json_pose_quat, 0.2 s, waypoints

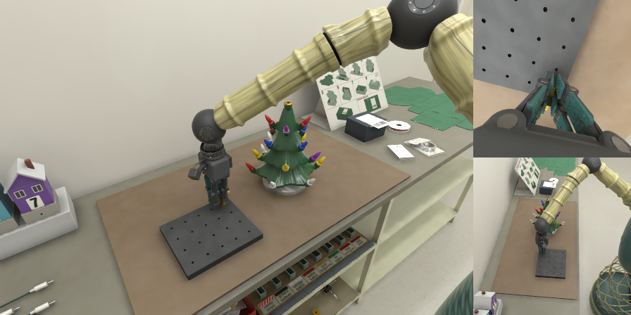R 722 156 923, -1 0 -100, 100 9 -1, 7. Base. Camera 126 377 1466, 76 -37 -54, -47 -88 -5
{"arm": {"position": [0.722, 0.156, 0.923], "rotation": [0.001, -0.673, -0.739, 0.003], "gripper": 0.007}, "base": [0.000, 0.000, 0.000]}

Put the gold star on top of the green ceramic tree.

{"arm": {"position": [0.722, 0.156, 0.936], "rotation": [0.002, -0.674, -0.738, 0.003], "gripper": 0.000}}
